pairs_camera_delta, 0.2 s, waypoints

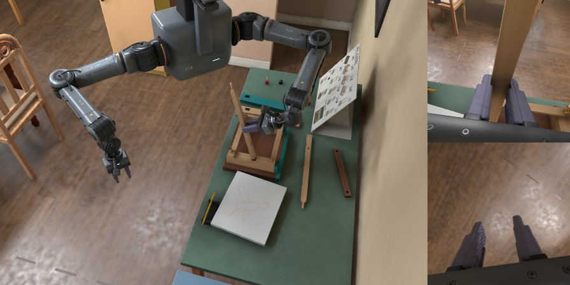R -383 144 1600, 7 68 73, -89 37 -26, 42. L 139 -66 1626, -82 16 55, 28 -73 63, 23. Base. Camera 1464, -2 -66 -75

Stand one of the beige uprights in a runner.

R: position x=+0 y=+0 z=+0 | L: position x=+3 y=+5 z=+5 rotation rx=+0.2 ry=-0.1 rz=+0.1 grip=-23 | base forward=+0 left=+0 turn_left=+0.0
